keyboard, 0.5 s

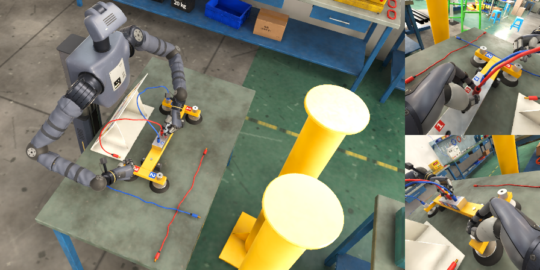R -205 1533 1034, 0 45 89, 100 0 0, 0, tips 15 42 124, 17 53 126, 6 44 68, -10 41 60, -21 40 54. L -44 1536 1228, -63 71 -33, -50 -4 86, 4, tips 14 -33 124, 16 -59 125, 7 -45 63, -10 -43 56, -22 -42 51. Base. Camera 2478, 8 78 62, 99 -11 0

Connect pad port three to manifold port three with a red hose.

R> index 1 1 1 L> f6 x4 thumb 2 -15 -6 index 2 13 -7 middle 0 0 1 little 0 1 1
